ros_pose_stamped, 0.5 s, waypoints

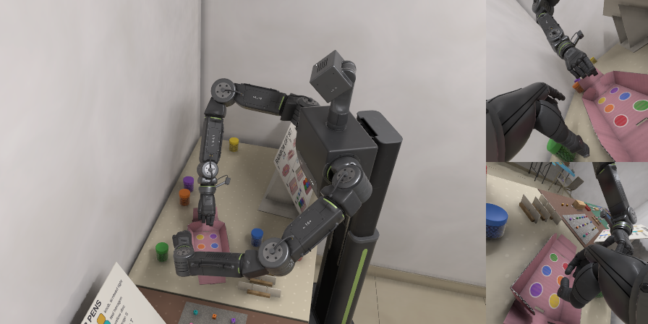R 440 -86 84, 0 0 -100, 16 99 0, 1, tips 15 29 90, 15 49 91, 5 37 63, -8 33 56, -18 33 50. L 546 22 96, -4 -50 -87, 7 86 -50, 59, tips 13 9 104, 13 -89 104, 6 -37 62, -8 -34 56, -18 -33 50. Base. Camera 697 1204 1335, -22 -78 -59, -97 23 6
right_pose: {position: {x: 0.4401, y: -0.0864, z: 0.0837}, orientation: {x: -0.080, y: -0.997, z: -0.002, w: 0.000}}
right_gripper: {position: 0.0008}
right_thumb: {thumb_x: 0.0145, thumb_y: 0.0294, thumb_z: 0.0904}
right_index: {index_x: 0.0155, index_y: 0.0490, index_z: 0.0913}
right_middle: {middle_x: 0.0052, middle_y: 0.0366, middle_z: 0.0628}
right_ring: {ring_x: -0.0084, ring_y: 0.0335, ring_z: 0.0560}
right_little: {little_x: -0.0180, little_y: 0.0329, little_z: 0.0504}
left_pose: {position: {x: 0.5456, y: 0.0225, z: 0.0959}, orientation: {x: -0.037, y: -0.965, z: 0.258, w: 0.009}}
left_gripper: {position: 0.0595}
left_thumb: {thumb_x: 0.0131, thumb_y: 0.0093, thumb_z: 0.1037}
left_index: {index_x: 0.0128, index_y: -0.0887, index_z: 0.1039}
left_middle: {middle_x: 0.0055, middle_y: -0.0369, middle_z: 0.0620}
left_ring: {ring_x: -0.0081, ring_y: -0.0340, ring_z: 0.0555}
left_little: {little_x: -0.0183, little_y: -0.0332, little_z: 0.0498}
base: {forward: 0.0000, left: 0.0000, turn_left: 0.000}

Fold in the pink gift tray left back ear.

right_pose: {position: {x: 0.4400, y: -0.0813, z: 0.0423}, orientation: {x: -0.080, y: -0.997, z: -0.002, w: 0.000}}
right_gripper: {position: 0.0000}
right_thumb: {thumb_x: 0.0145, thumb_y: 0.0293, thumb_z: 0.0904}
right_index: {index_x: 0.0152, index_y: 0.0489, index_z: 0.0917}
right_middle: {middle_x: 0.0060, middle_y: 0.0366, middle_z: 0.0625}
right_little: {little_x: -0.0180, little_y: 0.0330, little_z: 0.0508}
left_pose: {position: {x: 0.5456, y: 0.0224, z: 0.0909}, orientation: {x: -0.034, y: -0.967, z: 0.251, w: 0.011}}
left_gripper: {position: 0.0430}
left_thumb: {thumb_x: 0.0127, thumb_y: -0.0004, thumb_z: 0.1011}
left_index: {index_x: 0.0130, index_y: -0.0743, index_z: 0.0971}
left_ring: {ring_x: -0.0081, ring_y: -0.0340, ring_z: 0.0556}
left_little: {little_x: -0.0182, little_y: -0.0332, little_z: 0.0499}
base: {forward: 0.0007, left: -0.0003, turn_left: 0.000}
